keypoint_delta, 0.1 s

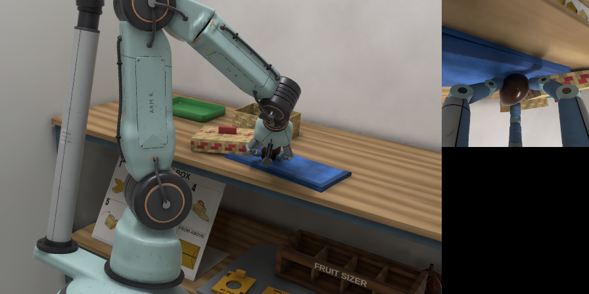R 144 491 1341, 3 72 70, -75 -45 49, 42, tips 0 -30 146, 26 15 146, -25 14 146. Base. Camera 536, 1 34 94, 100 -4 0

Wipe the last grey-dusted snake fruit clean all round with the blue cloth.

R515503495484497503506510489t500511496i488492495m513492495 B500500500
